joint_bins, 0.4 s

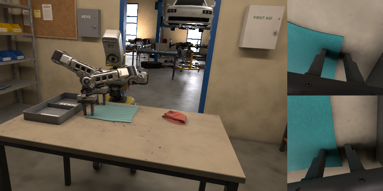R joints 125 27 -110 130 -68 65 -81, 282 -52 834, 1 8 -100, -10 -99 -8, 39. L joints 110 -10 -112 56 118 -84 55, 484 -72 834, 1 8 -100, -9 -99 -8, 37. Torso joints 232. Base. Camera 1603 312 1318, -96 -5 -29, -7 100 6

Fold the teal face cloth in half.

126 129 129 129 124 122 129 42 131 124 120 126 132 125 125 42 128 128 128 128
